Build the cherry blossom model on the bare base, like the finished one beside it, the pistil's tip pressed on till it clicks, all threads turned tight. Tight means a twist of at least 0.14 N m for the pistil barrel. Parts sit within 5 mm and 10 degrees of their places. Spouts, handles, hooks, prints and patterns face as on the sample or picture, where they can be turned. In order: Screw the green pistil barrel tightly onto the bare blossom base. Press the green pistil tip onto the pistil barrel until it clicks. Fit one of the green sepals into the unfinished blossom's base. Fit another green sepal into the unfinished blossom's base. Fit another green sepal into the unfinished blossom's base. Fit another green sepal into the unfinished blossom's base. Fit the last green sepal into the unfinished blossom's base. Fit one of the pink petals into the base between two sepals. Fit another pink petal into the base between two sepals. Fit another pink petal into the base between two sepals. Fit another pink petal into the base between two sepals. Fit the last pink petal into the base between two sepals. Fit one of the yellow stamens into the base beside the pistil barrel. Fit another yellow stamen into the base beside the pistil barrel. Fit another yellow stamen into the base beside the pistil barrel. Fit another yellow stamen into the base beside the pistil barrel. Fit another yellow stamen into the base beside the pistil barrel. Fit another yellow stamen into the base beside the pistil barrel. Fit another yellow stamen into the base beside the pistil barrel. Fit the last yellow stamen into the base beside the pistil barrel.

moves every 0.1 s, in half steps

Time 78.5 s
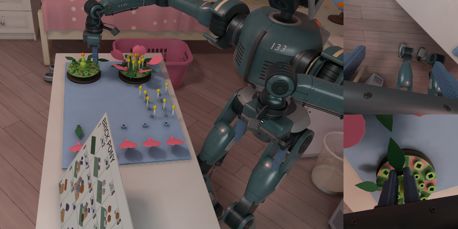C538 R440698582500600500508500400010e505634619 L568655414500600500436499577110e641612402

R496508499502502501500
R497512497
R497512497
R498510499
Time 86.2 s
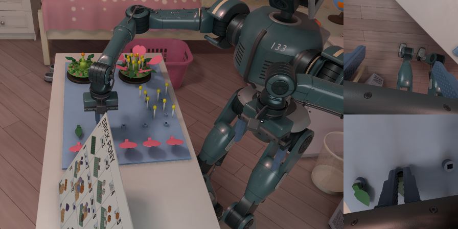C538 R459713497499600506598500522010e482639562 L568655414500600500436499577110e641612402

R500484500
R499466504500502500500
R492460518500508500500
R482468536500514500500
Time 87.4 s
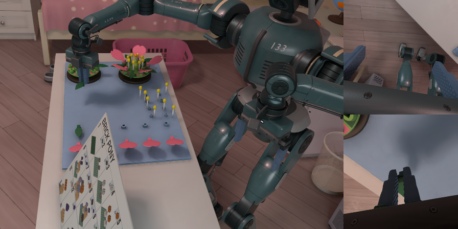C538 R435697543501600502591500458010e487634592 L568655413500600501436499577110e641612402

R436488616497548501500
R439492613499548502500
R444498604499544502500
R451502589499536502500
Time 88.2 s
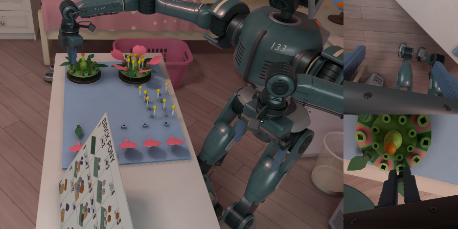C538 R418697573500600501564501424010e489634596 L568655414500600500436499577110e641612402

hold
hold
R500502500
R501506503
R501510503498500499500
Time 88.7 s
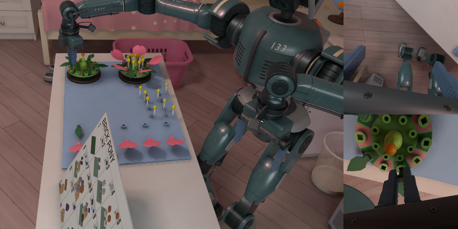C538 R419698573500600501565501424010e489635596 L568655413500600500436499577110e641612402

R499512502
R500512500
R501512498
R500512500
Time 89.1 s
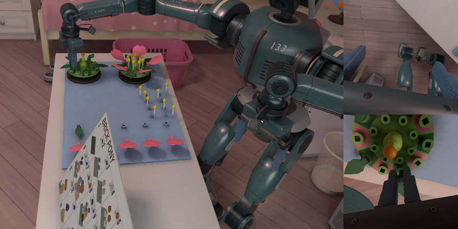C538 R419701573500600500565500424010e489635596 L568655414500600500436499577110e641612402

R500512500
R500512500
R500510500
R500512500
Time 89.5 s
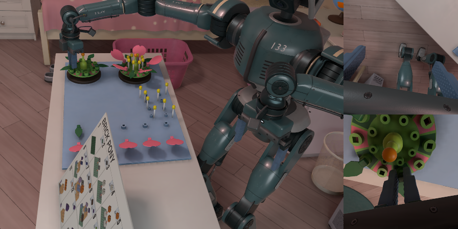C538 R419703573500600500565501424010e489636596 L568655414500600500436499577110e641612402

R500514500
R500514500
R502514501
R502516501
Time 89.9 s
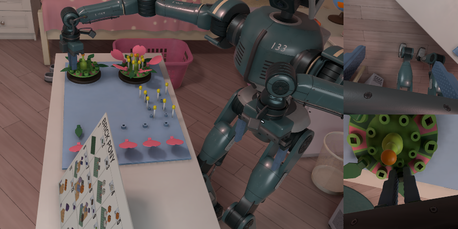C538 R419704573499600500565501424010e489637596 L569655413500600500436499577110e641611402

R502520501501500498500
R502522501
R500502500501500498500
hold
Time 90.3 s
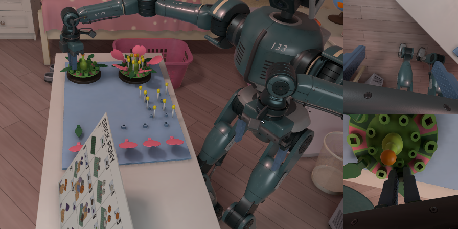C538 R419704573500600501565501424010e489637596 L568655414500600500436499577110e641612402

hold
hold
hold
hold
R500502500501500498510
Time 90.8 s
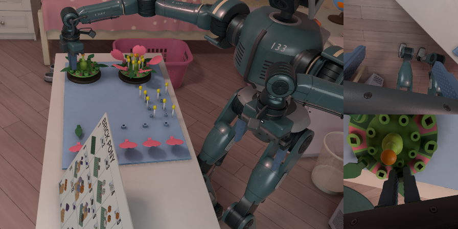C538 R419704573500600501564501424010e489637596 L568655414500600500436499577110e641612402

R502502501501500498506
hold
hold
R500494500
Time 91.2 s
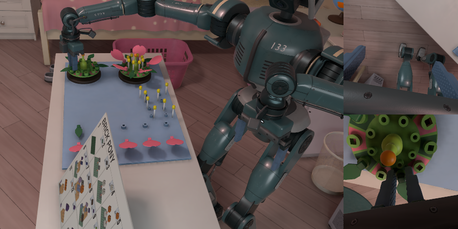C538 R419704573500600501565500424016e489637596 L568655414500600500436499577110e641612402

R500486500
R500476494500498500526
R503472484500492500500
R511474460500484500500
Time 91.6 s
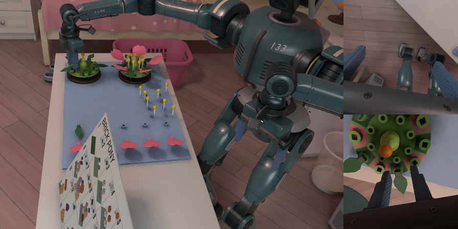C538 R419700571500600501567500426036e489636596 L568655414500600500436499577110e641612402

R520478429501472498500
R527486401503462499500
R530496384503456499500
R533502376503452499500
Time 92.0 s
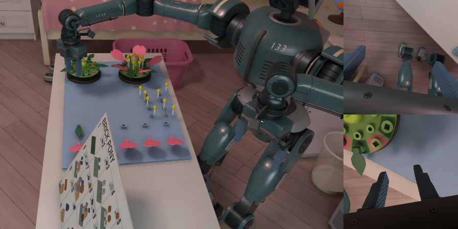C538 R425697550501600502585501448042e487635591 L568655414500600500436500577110e641612402

R534506372503450497500
R537508371503450497500
R536512373503452499500
R534512374503452499500e489500414
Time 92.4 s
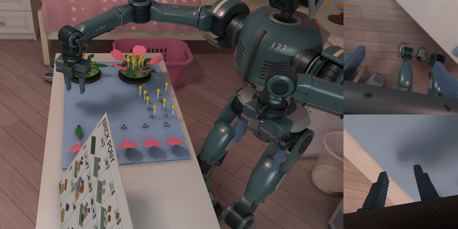C538 R432699523501600505598500481042e483636576 L568655414500600500436500577110e641611402

R531512375503452499500e495500408
R532510380502454501500e496504404
R530514392502458501500e504508411
R523510413500466500500
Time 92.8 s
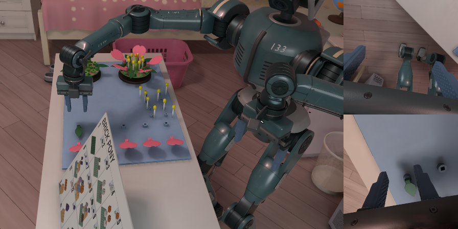C538 R438702498500600507599499514042e483636556 L568655413500600500436500577110e641612402

R514508446500478500500
R507508473500490500500
R501504490500496500500
hold
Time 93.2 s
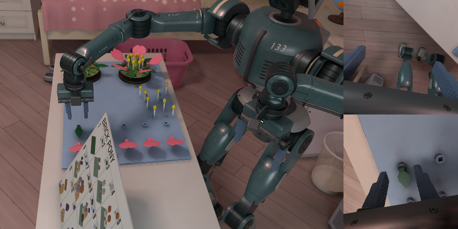C538 R440703493500600507598499521042e484637549 L568655414500600500436500577110e641612402

hold
R500510500499500502481
R502522501
R502530501
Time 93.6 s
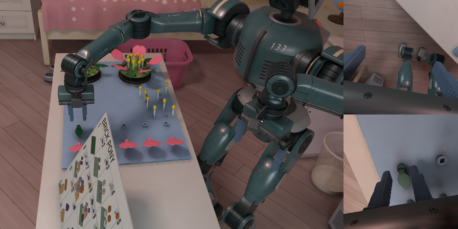C538 R440706493499600507598500521026e484638549 L568655414500600500436499577110e641612402

R500532500
R499530497
R501526498
R500518500
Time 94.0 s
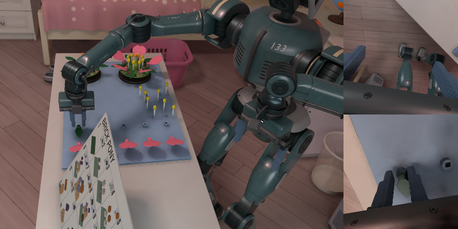C538 R440712493499600507598500521023e484641548 L568655413500600500436499577110e641612402

R499510502
hold
hold
R500500500500500500477
hold
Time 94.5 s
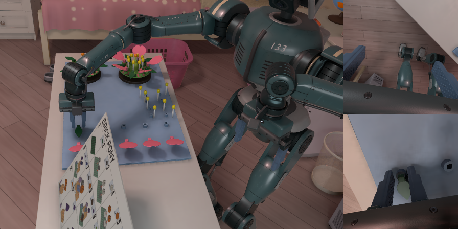C538 R440713493499600507598500521022e484642548 L568655414500600500436499577110e641612402

hold
hold
hold
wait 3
R500486500
